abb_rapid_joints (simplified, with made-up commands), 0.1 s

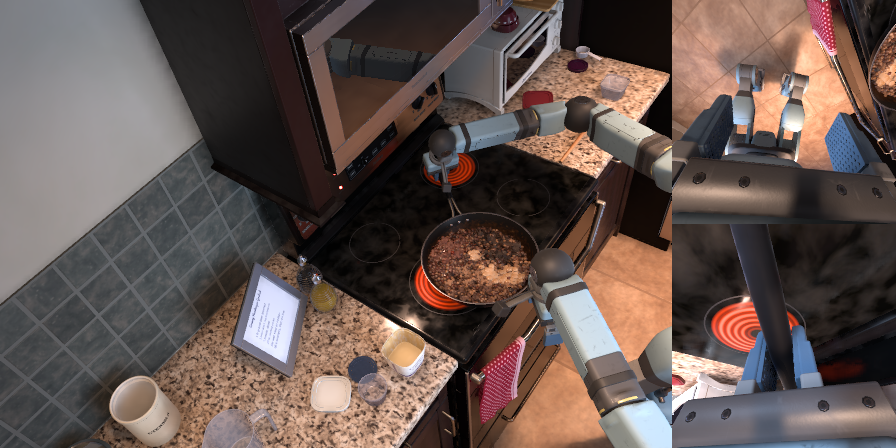R joints 69 70 -65 79 64 -94 88, 611 -688 103, 5 -30 -95, 99 16 0, 19. L joints 108 15 -85 96 -72 98 -98, 511 -13 308, 0 0 -100, 0 -100 0, 94. Torso joints 299. Camera 792 646 1450, 8 -66 -74, -98 8 -18
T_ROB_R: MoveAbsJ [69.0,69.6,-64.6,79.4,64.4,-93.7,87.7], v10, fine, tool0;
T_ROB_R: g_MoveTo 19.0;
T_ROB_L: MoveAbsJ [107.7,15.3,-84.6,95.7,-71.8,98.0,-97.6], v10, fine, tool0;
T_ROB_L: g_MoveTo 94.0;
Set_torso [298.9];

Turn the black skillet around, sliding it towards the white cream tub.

T_ROB_R: MoveAbsJ [69.2,69.2,-64.6,79.1,64.0,-93.6,87.4], v20, fine, tool0;
T_ROB_R: g_MoveTo 0.2;
T_ROB_L: MoveAbsJ [107.2,16.1,-84.3,96.0,-72.3,97.1,-97.9], v40, fine, tool0;
